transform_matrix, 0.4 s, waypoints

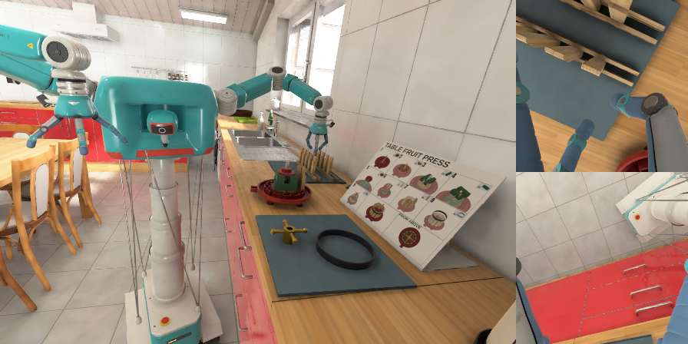R 372 -240 245, 1 0 -100, -13 99 0, 126, tips 0 -95 108, 95 0 109, 0 95 109, -93 0 110. L 233 682 170, -12 9 -99, 67 74 -1, 28, tips 0 20 123, 96 0 109, 0 -21 123, -95 0 110. Base. Camera 1104 -155 416, -81 48 -32, 49 87 8
right matrix: -0.992 -0.126 0.007 0.372 -0.126 0.992 0.001 -0.240 -0.007 0.000 -1.000 0.245; gripper: 0.126; thumb: 0.000 -0.095 0.108; index: 0.095 0.000 0.109; middle: 0.000 0.095 0.109; ring: -0.093 0.000 0.110
left matrix: -0.733 0.670 -0.116 0.233 0.664 0.742 0.091 0.682 0.147 -0.011 -0.989 0.170; gripper: 0.028; thumb: 0.000 0.020 0.123; index: 0.096 0.000 0.109; middle: 0.000 -0.021 0.123; ring: -0.095 0.000 0.110
base: 0.000 0.000 0.000

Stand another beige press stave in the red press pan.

right matrix: -0.992 -0.125 0.015 0.373 -0.125 0.992 -0.002 -0.240 -0.015 -0.004 -1.000 0.245; index: 0.095 0.000 0.108; ring: -0.095 0.000 0.108
left matrix: -0.922 0.360 -0.143 0.212 0.356 0.933 0.051 0.715 0.152 -0.004 -0.988 0.132; middle: 0.000 -0.020 0.123; ring: -0.097 0.000 0.108
base: 0.000 0.000 -0.001
